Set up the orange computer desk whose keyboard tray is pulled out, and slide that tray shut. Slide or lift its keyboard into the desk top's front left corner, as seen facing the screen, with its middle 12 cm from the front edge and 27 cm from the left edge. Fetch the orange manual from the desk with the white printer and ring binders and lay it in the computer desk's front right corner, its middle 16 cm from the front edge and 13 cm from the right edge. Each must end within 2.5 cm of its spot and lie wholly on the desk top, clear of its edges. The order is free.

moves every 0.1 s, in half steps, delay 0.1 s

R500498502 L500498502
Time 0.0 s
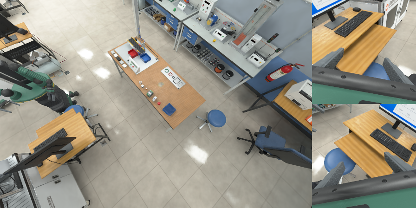C569 R053837354571565474500463407110e000795398 L127865397492555417411533530110e084767464

B501496506
B505487521
B509476538
B512468550
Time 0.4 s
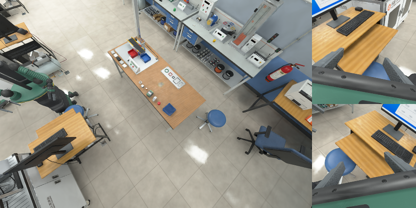C569 R056837354572565476504462408110e000795393 L129865400496555417409533526110e082767464

B513466553
R492498494 B512470547
B508480533
B503492514
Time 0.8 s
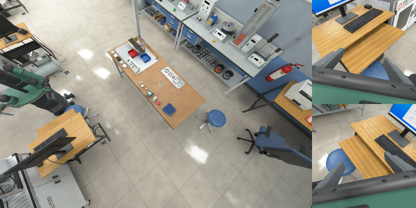C569 R060837346575565487516463409110e000795367 L125865401507556417407533514110e070767460

hold
hold
hold
hold
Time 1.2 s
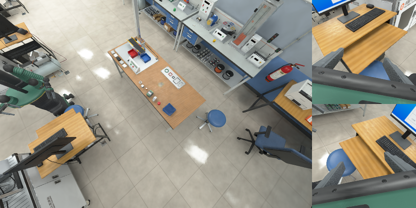C569 R063837347575565489519462409110e000794363 L127865404509555417406533511110e070767460

hold
hold
hold
hold
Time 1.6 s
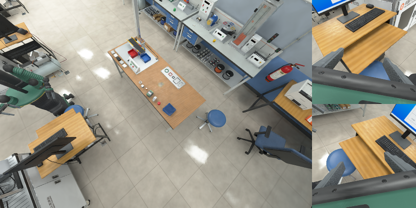C569 R062837346575565489519463409110e000795363 L126865403509556417406533512110e069767459

hold
R502502492502502500500 L506506498500496502500
R503508480504506498500 L512518491502492504500
R510516461506510496500 L521534483502488506500
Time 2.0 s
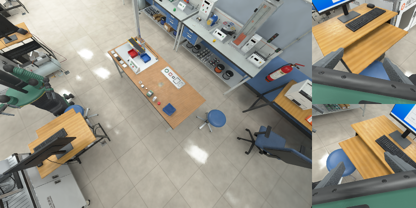C569 R062838345575565489518464409110e000795363 L127866402510556418406532510110e070767459

R514524445508514494500 L531548477502482508497
R519532427512518491500 L541562470505476512500
R522538415514522489500e542466494 L546574464505470514500
R522540407514524489500e556456493 L548580462505468514500
